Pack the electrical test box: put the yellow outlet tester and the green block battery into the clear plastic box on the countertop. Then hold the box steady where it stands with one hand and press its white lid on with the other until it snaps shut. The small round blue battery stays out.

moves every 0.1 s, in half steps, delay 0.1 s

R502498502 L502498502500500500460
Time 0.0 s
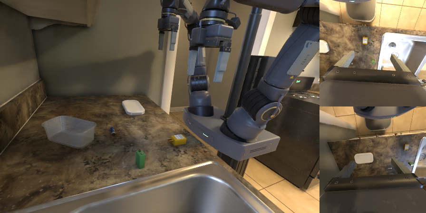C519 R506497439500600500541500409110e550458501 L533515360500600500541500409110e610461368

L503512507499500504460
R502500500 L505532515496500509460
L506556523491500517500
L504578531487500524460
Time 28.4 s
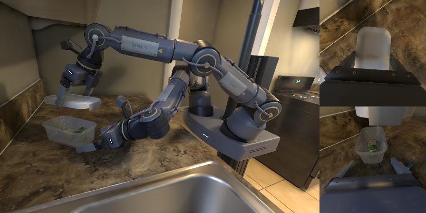C519 R448573358412543520522500598110e527523415 L431546370455589507528507596097e535501377

R472500509
R485500505
hold
hold
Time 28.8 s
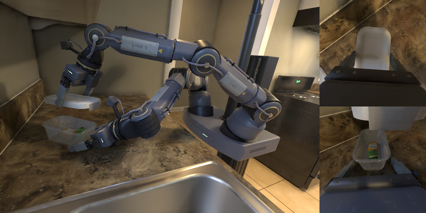C519 R443574359412543520522500598110e526525416 L431546370455589507528507596097e535501377

R502498502500500502462
hold
hold
hold
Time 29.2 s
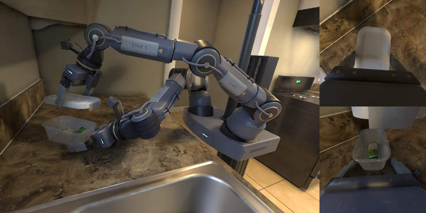C519 R443574359411542520522500598107e526525416 L431546370455589507528507596097e535501377

hold
hold
hold
hold
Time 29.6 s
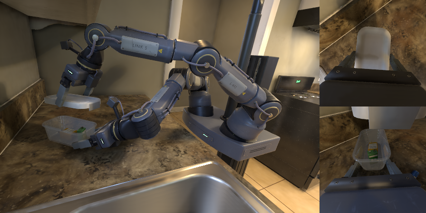C519 R443574359411542520522500598076e526525416 L431546370455589507528507596097e535501377

hold
R501498504500500500495
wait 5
L503504486
L503512474
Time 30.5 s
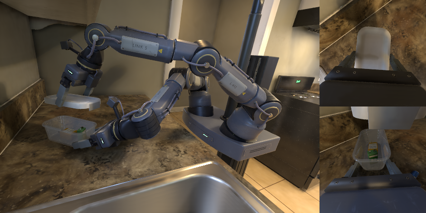C519 R443574359411542520522500598076e526525416 L431546370455589507528507596097e535502376

L501532474
L497546481500498502500
L498546489
L500530498
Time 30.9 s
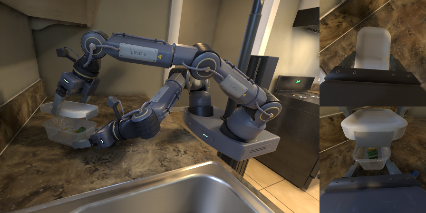C519 R443574359411542520522500598076e526525416 L430554364454589506527507596097e535504373

L502514500
hold
hold
hold
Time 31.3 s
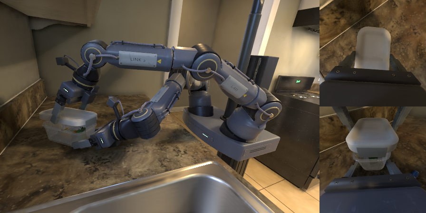C519 R443574359411542520522500598076e526525416 L430557364454589506527507596097e535504373

hold
L502508502
L502516502
L502518502
L504514501
L508508501
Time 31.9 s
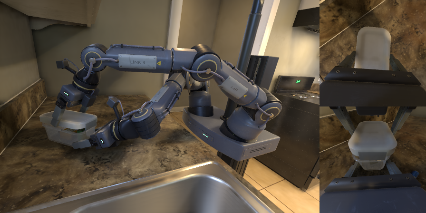C519 R443574359411542520522500598076e526525416 L430561364454589506527507596097e534505372

L510502500
L512500500
L513502498
L507502497500500500500
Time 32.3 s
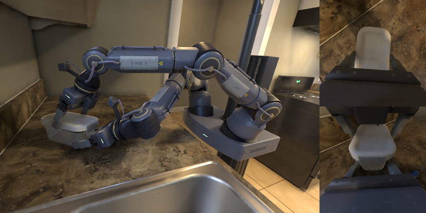C519 R443574359411542520522500598076e526525416 L431561363453588506527507596097e536502371

L503502494502500502500
L501502492502500502500
L500502492
L499502496504500499500
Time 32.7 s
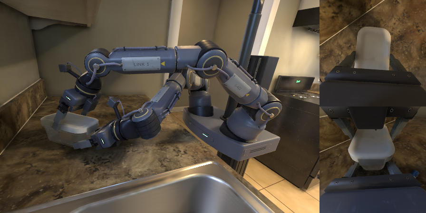C519 R443574359411542519521500598076e526524416 L431562362452587508527507596097e537502369

L500504498509500498500
L502504498507500497500
L502506500504500499500
L501508504
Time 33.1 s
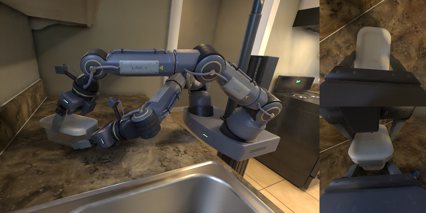C519 R443574359411542519521500598076e526524416 L431563362453588512527501596097e536506368

L501506506
hold
L501504506
hold
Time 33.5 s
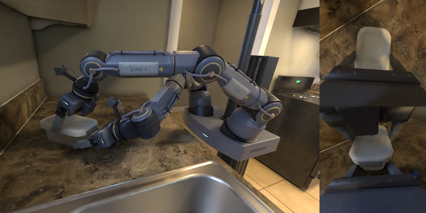C519 R443574359411542520522500598076e526525416 L431564362453587513527500596097e535506368

hold
L501512504
L499520504
L499528504
L499534504
L499536504
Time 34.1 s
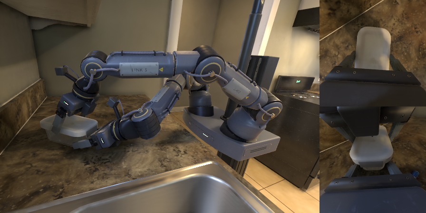C519 R443574359411542520522500598076e525525416 L431564362452587513527500596097e535506368

hold
R502498502
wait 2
L499526504
L501516504
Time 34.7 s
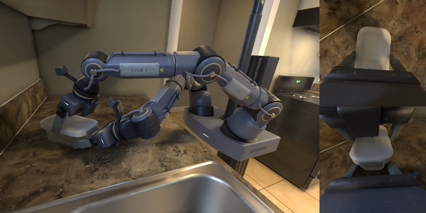C519 R443574359411542520522500598076e525525416 L431564362452587513527500596097e535506368

L501508504
R502498502500500500524 L504500503498500498513
L503498505
hold
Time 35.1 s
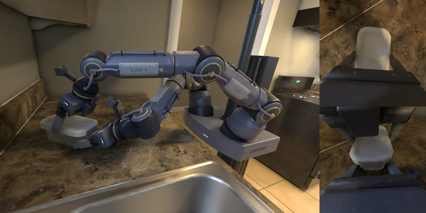C519 R443574359411542520522500598076e526525416 L431564362453587513527500596097e536506368

hold
hold
hold
R506496503 L504494501
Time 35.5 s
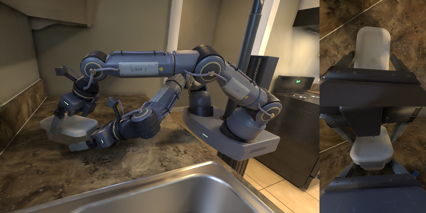C519 R443574359411542520522500598100e526525416 L431564363453587513527500596110e536505368

R525488499 L508480500
R546480494 L516460499
R571470493 L522436500
R589462494 L524418500
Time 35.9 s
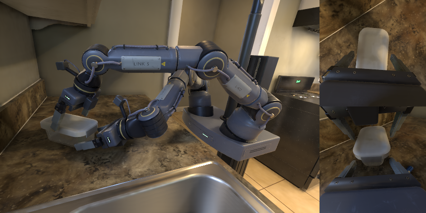C519 R452570357411542520522500598100e530518415 L433556362453588513527500596110e538500368

R595460502 L522412504
R592466511e533444508 L517418507
R573474514 L513436508
R549480509 L509456508
